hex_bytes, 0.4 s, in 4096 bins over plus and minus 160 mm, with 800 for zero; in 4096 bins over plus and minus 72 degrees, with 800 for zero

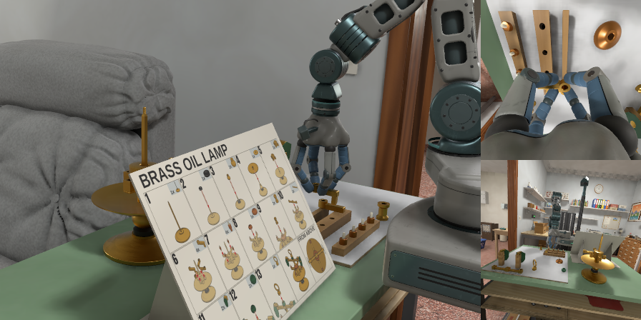R 188 397 1273, 0 100 1, -21 -1 98, 21, tips 0 -19 157, 21 0 156, 0 21 157, -20 0 157. Base. Camera 498, 1 26 96, 100 -4 0

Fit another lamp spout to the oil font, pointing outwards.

8B96C3396800800800F54800800800800800800800800800800800800800800800
